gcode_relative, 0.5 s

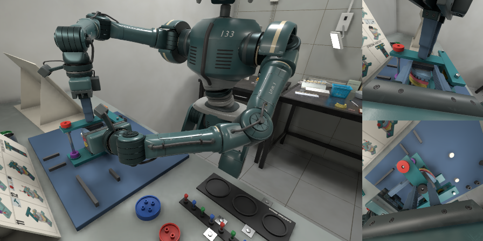R 519 -174 1001, 0 0 -100, -52 -85 0, 24. L 523 -145 966, -13 -98 -17, -99 13 -1, 51. Base. Camera 759 342 1249, -72 -52 -46, -60 80 3

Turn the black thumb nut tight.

T1 G91 G1 X0.0 Y0.0 Z0.0 A-0.2 B0.3 C-63.8 S0.0
T2 G91 G1 X0.0 Y0.0 Z0.0 A0.0 B0.0 C0.0 S41.7
